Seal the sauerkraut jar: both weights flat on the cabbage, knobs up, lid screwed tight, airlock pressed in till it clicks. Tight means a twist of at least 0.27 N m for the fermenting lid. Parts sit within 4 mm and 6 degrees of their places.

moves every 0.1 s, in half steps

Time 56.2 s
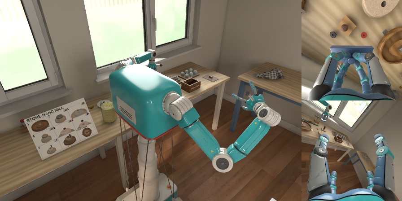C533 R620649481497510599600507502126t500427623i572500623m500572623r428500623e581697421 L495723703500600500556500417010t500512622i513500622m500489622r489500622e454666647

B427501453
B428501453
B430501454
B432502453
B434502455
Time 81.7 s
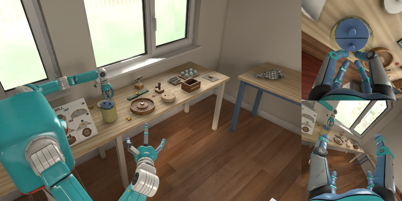C533 R492649405498510599600507501126t500427623i572500623m500572623r428500623e448697342 L410715600512599497445509583022t500517623i518500623m500483623r483500623e340665568

L500446498
L500468498
hold
L498496500
hold
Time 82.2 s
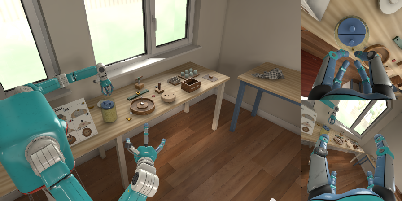C533 R492649405498510599600507501126t500427623i572500623m500572623r428500623e448697342 L411708600512599498445508583023t500518623i518500623m500482623r483500623e340662569

hold
B502500500
B510500498
B522500496
B534500494
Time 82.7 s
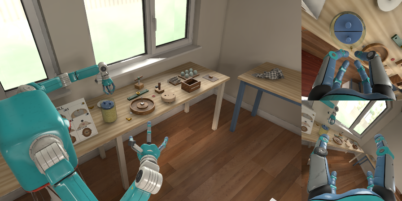C533 R497649408498510599600507501126t500427623i572500623m500572623r428500623e451697345 L416708603512599498445508583023t500518623i518500623m500482623r483500623e344662572

B545499490
B554499488
B560499489
B563498490
B561498492
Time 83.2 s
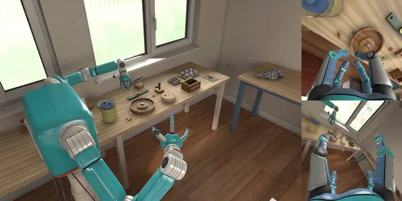C533 R521649421503511599600508496126t500427623i572500623m500572623r428500623e471697359 L449708620512599497449508586023t500518623i518500623m500482623r483500623e373662590

B557498495
B551498498
B542498499
B530497502
B517497505
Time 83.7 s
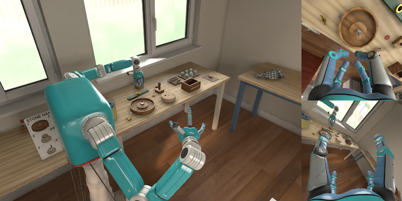C533 R538649430506511599599508494126t500427623i572500623m500572623r428500623e487697370 L472708630511599497451508587023t500518623i518500623m500482623r483500623e397662605

hold
hold
hold
hold
L502498500
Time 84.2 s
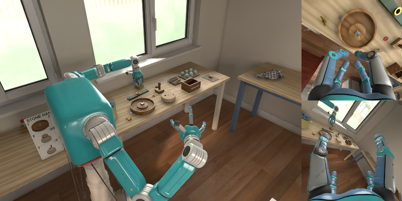C533 R539649432504510599600508495126t500427623i572500623m500572623r428500623e490697372 L470708631511599497450508586023t500518623i518500623m500482623r483500623e397662605

hold
hold
hold
hold
hold
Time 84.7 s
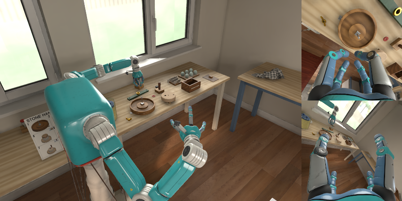C533 R539649432504510599600507495126t500427623i572500623m500572623r428500623e490697372 L470708631512599497450508586023t500518623i518500623m500482623r483500623e397662605

Lt500505502i505500502m500495502r494500502 B500500500
Lt500528506i528500506m500472506r472500506
Lt500559497i560500497m500440497r439500497
Lt500569483i575500479m500425479r425500479
Lt500555474i560500472m500441473r440500473
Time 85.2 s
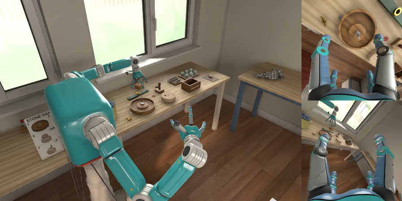C533 R538649432504510599600507495126t500427623i572500623m500572623r428500623e490697372 L469708631512599497450508586126t500582618i582500619m500419619r419500619e397662605

Lt500533475i536500474m500464474r464500474
Lt500515485
hold
hold
Lt500505495
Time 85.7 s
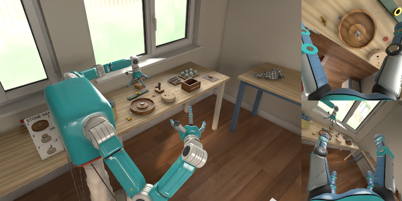C533 R538649432504510599600507495126t500427623i572500623m500572623r428500623e490697372 L469708631512599497450508586126t500600604i604500600m500397602r396500600e397662605

hold
hold
hold
L496484499500494500500t500494505i492500508m500505505r508500508
L488468500502488498500t500488510i488500511m500509508r512500511
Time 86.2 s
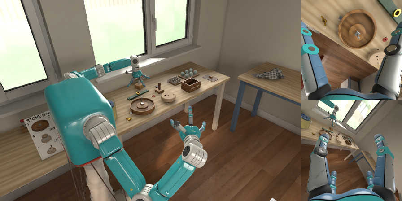C533 R539649432504510599600508495126t500427623i572500623m500572623r428500623e490697372 L469706631512599498447508585126t500599606i600500605m500401606r400500605e396662605

L461456508507474494500t500490507i490500508m500508506r510500508
L428454517514458489500t500499499i497500502m500504502r503500502
L403470524523446481500m500500498
L389490525529438474500t500503495i508500493m500493493r492500493
L386508523530432469500t500495503i514500486m500487487r486500486
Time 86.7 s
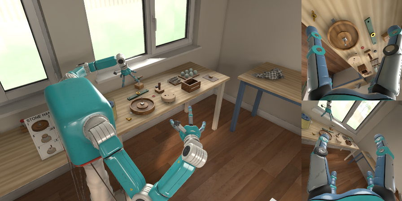C533 R538649432504510599600507495126t500427623i572500623m500572623r428500623e490697372 L447699638523594525416506554126t500592610i593500611m500406610r407500611e368660610

L386520521526428466500t500497502i513500487m500492493r487500487
L384532524516424466500t500494504i504500497m500506505r496500497
L383540526503420467500t500496503i502500498m500504504r498500498
L383550528493418467500i492500507m500507505r508500507
L385560528487416468500i488500508m500501499r512500508
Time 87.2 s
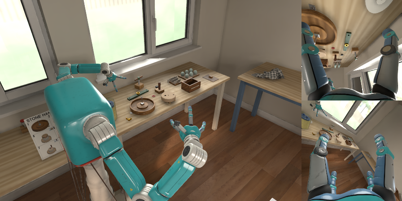C533 R538649432504510599600507495126t500427623i572500623m500572623r428500623e490697372 L415710645521584549407532485126t500585616i597500607m500408612r403500607e336656603

L389568527480416471500i489500508m500500499r511500508
L395572528470418475500i490500506m500498497r510500506
L407578525460422482500i496500502m500497496r504500502
L417580523452428487500t500497501i497500502m500488489r503500502
L429586521450434494500t500490505i488500506m500496497r512500506
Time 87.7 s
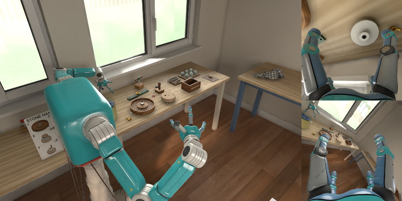C533 R538649432504510599600507495126t500427623i572500623m500572623r428500623e490697372 L390732652506596528450527418126t500583617i586500615m500405610r414500615e328662597

L442590518451440498500t500501500i499500502m500494494r501500502
L458594513459446500500t500503498i501500500m500505502
L471590508470454502500i504500498m500504502r496500498
L484568501484470501500m500505502
L494542499494482501500t500500501i498500500m500500499r502500500
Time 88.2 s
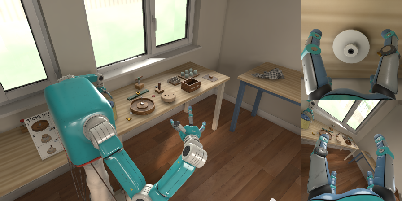C533 R538649432504510599600507495126t500427623i572500623m500572623r428500623e490697372 L381754654501600500488500401126t500584616i584500616m500409612r416500616e339678598

L496516501t500493504i488500506m500504504r512500506
L498502500t500501500i501500500m500503502r499500500
hold
Lt500504498m500500499
Lt500501500i502500499m500503502r498500499
Lt500500499i501500499r499500499
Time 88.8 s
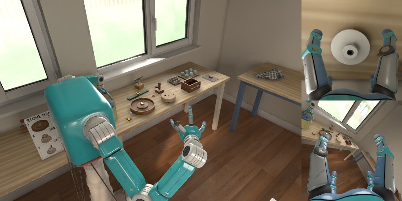C533 R538649432504510599600507495126t500427623i572500623m500572623r428500623e490697372 L381755654500600500490500401126t500585616i584500616m500412614r416500617e341680598

L500498500
L500498502
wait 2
L500498498
hold
L500502500i497500502m500504502r504500502
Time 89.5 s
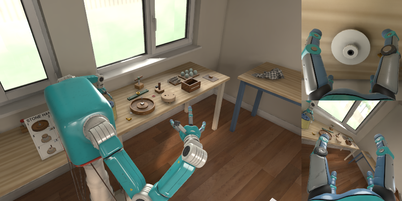C533 R538649432504510599600507495126t500427623i572500623m500572623r428500623e490697372 L381755654500600500490500401126t500585615i585500616m500415616r415500616e341680598

L498512502t500495503i489500506m500511506r511500506
L498526502t500500501i496500502m500504502r504500502
L501538504t500494504i488500505m500511505r511500505
L500544502t500501500i505500497m500495497r495500497
L500540502i506500497
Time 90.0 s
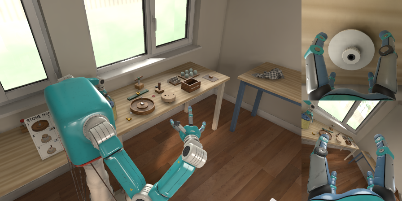C533 R538649432504510599600507495126t500427623i572500623m500572623r428500623e490697372 L381764655500600500490500401126t500581618i576500620m500424621r424500620e346684597

L498534500
L500526500
L500516498
L500506498
hold
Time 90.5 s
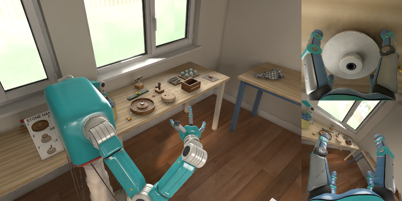C533 R538649432504510599600507495126t500427623i572500623m500572623r428500623e490697372 L381770655500600500490500401126t500583617i583500617m500417617r417500617e349688597

hold
Lt500494504i496500503m500503502r503500502
Lt500486506i488500506m500511506r511500506
Lt500487505i488500506
Lt500490503i488500504m500510505r510500505
Lt500496501i491500502m500509502r509500502
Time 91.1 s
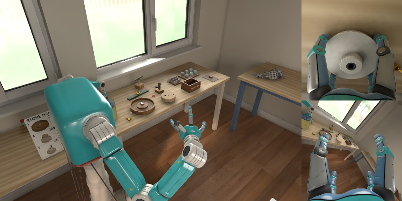C533 R538649432504510599600507495126t500427623i572500623m500572623r428500623e490697372 L381770655500600500490500401126t500569623i570500623m500428623r428500623e349688597

Lm500507501r507500501
Lt500504499i501500500m500501500r503500500
Lt500501501i487500504m500512504r512500504
Lt500491503i472500504m500527505r527500505
Lt500481504i461500502m500539503r538500503
Li462500502
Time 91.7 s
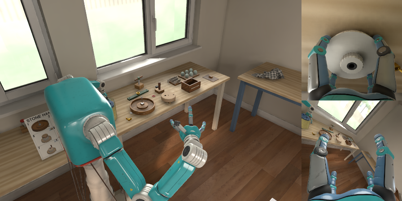C533 R538649432504510599600507495126t500427623i572500623m500572623r428500623e490697372 L381770655500600500490500400122t500568624i567500624m500433624r432500623e349688597

Lt500484503
L498496500r538500502
L498492500
L500482500500498500500
L500466500500496500500
L498452500500494500500
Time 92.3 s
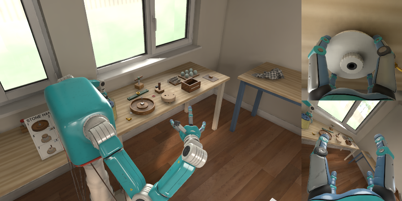C533 R538649432504510599600507495126t500427623i572500623m500572623r428500623e490697372 L381767655500600500491500400122t500568624i567500624m500433624r432500623e347686597

L500428498500486500500
L501406496500476500500
L503394493500470500500
L504390489500466498500
L505388485500464498500
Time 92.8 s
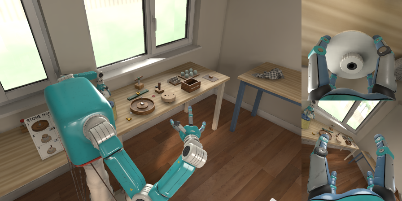C533 R538649432504510599600507495126t500427623i572500623m500572623r428500623e490697372 L382742654500600501514501401122t500568624i567500624m500433624r432500623e337674599

L508388480498462500500
L512390471498460500500e476442505
L518398460500460500500
L527414441500462498500
L532440426498466498500
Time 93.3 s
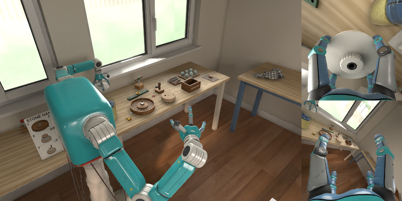C533 R538649432504510599600507495126t500427623i572500623m500572623r428500623e490697372 L386715644500600501548500412122t500568624i567500624m500433624r432500623e329660599

L533478424498472500500i462499501r538499502
L531512432500478500500
L519526455500484500500
L509524476
L504512491498496498500i462499501r538499502
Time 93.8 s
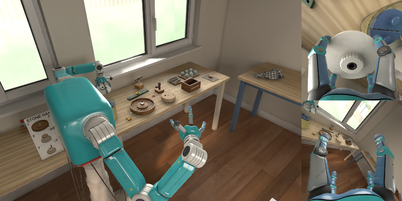C533 R538649432504510599600507495126t500427623i572500623m500572623r428500623e490697372 L392716629500600501563501422122t500568624i567500624m500433624r432500623e327662597

Li462499501r538499502
Li462499501r538499502
Li462499501r538499502
L500498498i462499501r538499502
L504502489i462499501r538499502
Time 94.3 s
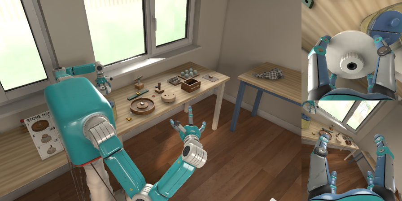C533 R538649432504510599600507495126t500427623i572500623m500572623r428500623e490697372 L393717629500600500564500423122t500568624i567500624m500433624r432500623e328663597

L507506476i462499501r538499502
L516510458i462499501r538499502
L524514440i462498501r538498502
L528514429i462498501m499537502r538498502
L528514427i462498501m499537502r538498502
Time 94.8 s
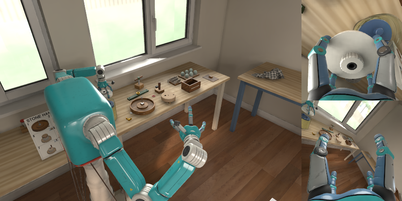C533 R538649432504510599600507495126t500427623i572500623m500572623r428500623e490697372 L398721616500600500564500423122t500568624i567500624m500433624r432500623e328666597

L528514429i462498501m499537502r538498502
L527514433i462498501m499536502r538498502
L520510449i462498501m499536502r538498502
L512508467t500485503i462498501m499536502r538498502
L505510485i462498501m499536502r538498502
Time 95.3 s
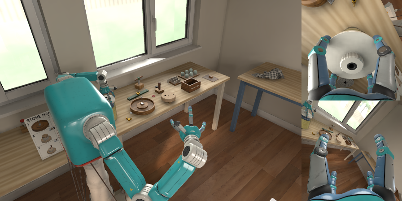C533 R538649432504510599600507495126t500427623i572500623m500572623r428500623e490697372 L404724601500600500564500423122t500568624i567500624m500433624r432500623e332672597

L499514494i462498501m499536502r538498502
L498510498i462498501m499536502r538498502
L498508498500502502500i462498501m499536502r537498502
L497512496i462498501m499536502r537498502
L497514496i462498501m499537502r537498502
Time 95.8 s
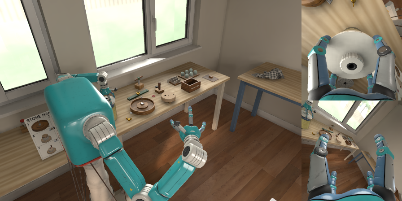C533 R538649432504510599600507495126t500427623i572500623m500572623r428500623e490697372 L404726601500600501563501423122t500568624i567500623m500433624r432500623e332673597

Li462498501m499537502r537498502
hold
hold
L497510496500512500500
L497508496500534500500
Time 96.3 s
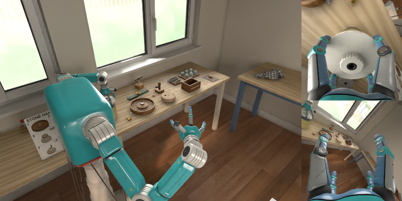C533 R538649432504510599600507495126t500427623i572500623m500572623r428500623e490697372 L404726601500600501561501421122t500568624i567500623m500433624r432500623e332673597

L497508496498560500500
L497508496498580500500
L497506496500590500500
L497506496500592500500
L498506498500594500500
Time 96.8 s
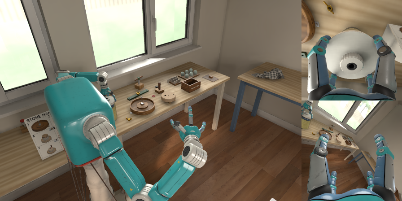C533 R538649432504510599600507495126t500427623i572500623m500572623r428500623e490697372 L404726601500600500495500400122t500568624i567500623m500433624r432500623e332668599

L498506498500592500500
L498506498500592500500
L498506498498594502500
L498504498500594502500
L498504498500594500500
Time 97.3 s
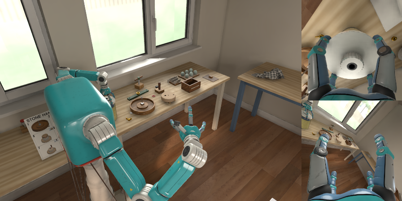C533 R538649432504510599600507495126t500427623i572500623m500572623r428500623e490697372 L404726601500600500421500439122t500568624i567500623m500433624r432500623e333662600

L498504498500592500500
L498504498500592502500
L498504498500594502500
L498504498500594500500
L498502498500594500500
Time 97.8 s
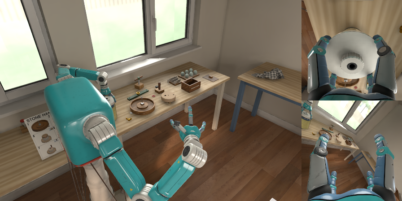C533 R538649432504510599600507495126t500427623i572500623m500572623r428500623e490697372 L404727600500600500402500520122t500569624i567500623m500433624r432500623e333658601

L498502498500594502500
L498502498500594502500t500483504i463500502m500536503r537500503
L498502498502592500500
L498502500502592500500
L498502500500594502500
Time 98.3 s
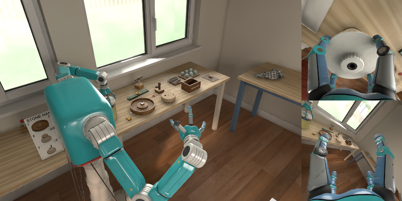C533 R538649432504510599600507495126t500427623i572500623m500572623r428500623e490697372 L404727600500600500451500587122t500569624i567500623m500433624r432500624e334654602

L498502500500594502500
L498500500502594500500
L498500498502592500500
L500500500500592500500
L500500500500592500500
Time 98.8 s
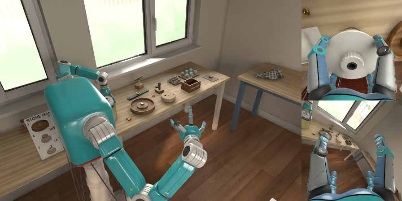C533 R538649432504510599600507495126t500427623i572500623m500572623r428500623e490697372 L404727600500600499535501594122t500569624i567500623m500433624r432500624e335652603

L500500498502594500500
L500498498502594500500
L500498498500592500500
L500498498502588500500
L500498498502558500500
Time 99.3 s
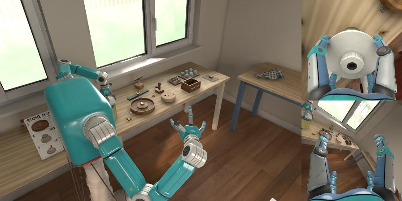C533 R538649432504510599600507495126t500427623i572500623m500572623r428500623e490697372 L404727601500600500594500535122t500569624i567500623m500433624r433500624e336650603

hold
L500498498500504500500
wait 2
Lt500487503i470500503m500529503r529500503
Lt500495502i489500503m500511503r511500503
L500496498502498500500t500501500i501500500m500499500r499500500
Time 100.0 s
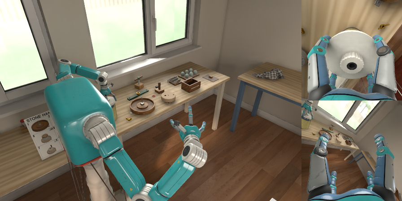C533 R538649432504510599600507495126t500427623i572500623m500572623r428500623e490697372 L404727601500600499597501525123t500569624i568500623m500433624r432500624e336650603

Lt500502500i502500500m500498500r498500500
L500494498t500503499i502500500m500497500r497500500
L498494498500496500500t500503499i503500500m500497500r497500500
L498496500500482500500t500504498i505500499m500496499r496500499
L500498502500464500500
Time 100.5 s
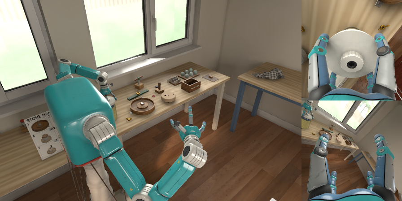C533 R538649432504510599600507495126t500427623i572500623m500572623r428500623e490697372 L404727600500600500595500531126t500574623i573500623m500427623r427500623e336649603

L500498500500434500500i502500499m500498499r498500499
L500498500500408500500
L498498500502398500500m500499499
L498498500502396500500
L500498498500396498500
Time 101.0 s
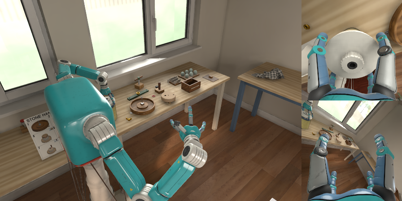C533 R538649432504510599600507495126t500427623i572500623m500572623r428500623e490697372 L404727600499600500543500590126t500576622i575500622m500426622r425500622e335651603

L500498500500396498500
L498498500500394500500
L500498500500394500500
L500498500500396498500
L500500498500396498500
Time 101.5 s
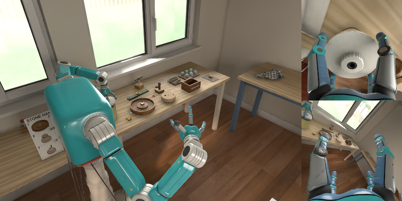C533 R538649432504510599600507495126t500427623i572500623m500572623r428500623e490697372 L404727601500600500449500586126t500576621i575500622m500425622r425500622e334653602

L500498498500396500500
L500498500500396500500
L498498500500396500500
L498498498500394498500
L500498498500396498500
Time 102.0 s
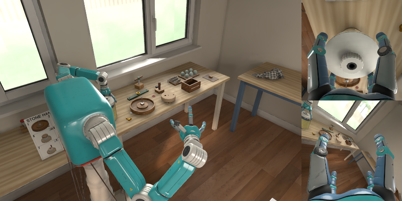C533 R538649432504510599600507495126t500427623i572500623m500572623r428500623e490697372 L404727600500600500400500505126t500576621i575500622m500425622r425500622e334656602

L500498500500402500500
L498500500500440500500
L500498500500478500500
hold
hold
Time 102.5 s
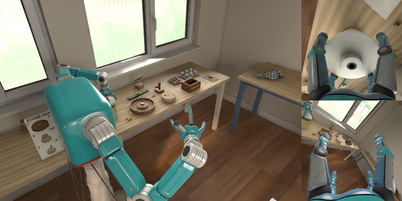C533 R538649432504510599600507495126t500427623i572500623m500572623r428500623e490697372 L404727600500600500409500459126t500576621i575500622m500425622r425500622e333658601

Lt500494502i496500502m500503502r504500501
Lt500487502i488500502m500511502r512500501
Li488500501m500511501
Lt500498500i495500500m500503500r500500501
L500498500t500494503i490500504m500512504r513500504
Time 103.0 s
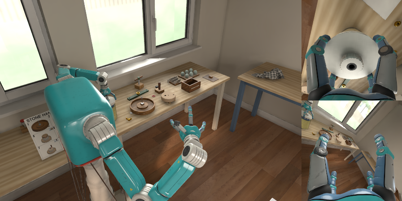C533 R538649432504510599600507495126t500427623i572500623m500572623r428500623e490697372 L404727600499600500409499459126t500569622i569500622m500429622r429500622e333658601

L500502500t500484504i476500505m500526506r528500505
L498506500t500475504i463500504m500538505r540500503
L498510498
L498512498
L498510500
L498508500500506500500
